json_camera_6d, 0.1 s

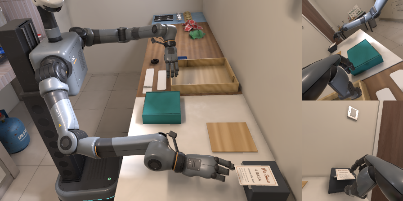R 232 223 714, 77 41 49, 59 -17 -79, 24, tips 17 18 124, 26 74 125, 6 44 75, -13 40 67. L 99 -156 1222, 6 82 57, -9 -56 82, 55, tips 17 -11 124, 27 -82 125, 6 -83 124, -16 -83 121. Base. Camera 712, -8 -82 -57
{"right": {"position": [0.232, 0.223, 0.714], "rotation": [0.240, -0.897, 0.371, 0.590, -0.169, -0.790], "gripper": 0.024, "thumb": [0.017, 0.018, 0.124], "index": [0.026, 0.074, 0.125], "middle": [0.006, 0.044, 0.075], "ring": [-0.013, 0.040, 0.067]}, "left": {"position": [0.099, -0.156, 1.222], "rotation": [-0.994, 0.100, -0.043, -0.092, -0.560, 0.823], "gripper": 0.055, "thumb": [0.017, -0.011, 0.124], "index": [0.027, -0.082, 0.125], "middle": [0.006, -0.083, 0.124], "ring": [-0.016, -0.083, 0.121]}, "base": [0.000, 0.000, 0.000]}

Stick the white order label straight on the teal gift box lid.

{"right": {"position": [0.241, 0.237, 0.719], "rotation": [0.250, -0.895, 0.369, 0.583, -0.165, -0.796], "gripper": 0.024, "thumb": [0.017, 0.019, 0.124], "index": [0.026, 0.075, 0.125], "middle": [0.006, 0.044, 0.075], "ring": [-0.013, 0.040, 0.066]}, "left": {"position": [0.099, -0.156, 1.222], "rotation": [-0.994, 0.100, -0.044, -0.092, -0.560, 0.823], "gripper": 0.055, "thumb": [0.016, -0.012, 0.124], "index": [0.027, -0.083, 0.124], "middle": [0.006, -0.083, 0.124], "ring": [-0.016, -0.082, 0.121]}, "base": [0.000, 0.000, 0.000]}
